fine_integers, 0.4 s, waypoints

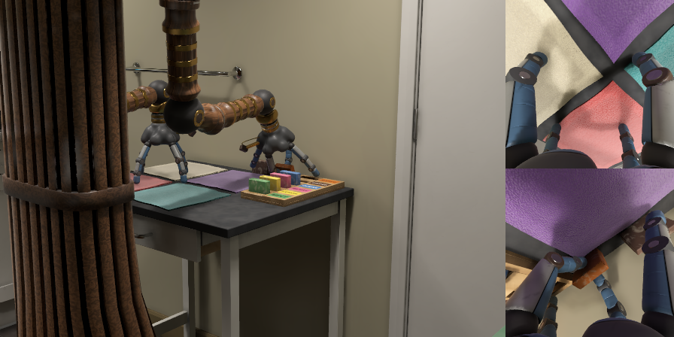R 707 -68 857, 49 6 -87, 86 11 50, 17, tips 0 -21 177, 129 0 171, 0 16 175, -122 0 175. L 428 253 843, 0 0 -100, 0 -100 0, 195, tips 0 110 179, 110 0 179, 0 -110 179, -110 0 179. Base. Camera -1085 -1470 1327, 74 64 -20, 65 -76 0
70658,-6765,85726,18140,20592,5448,1694,0,-2063,17726,12925,2,17092,17,1591,17492,-12173,3,17468,42825,25306,84266,31400,-3,-30,19540,0,10978,17881,10985,0,17878,0,-10986,17877,-10983,0,17879,0,0,0

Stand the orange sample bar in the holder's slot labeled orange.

70357,-6828,87689,18016,20728,5501,334,0,-753,17002,12859,1,17140,0,106,16673,-11731,3,17626,42811,25308,84241,31401,1,-16,19540,0,10978,17881,10985,0,17878,0,-10986,17877,-10983,0,17879,3,0,0
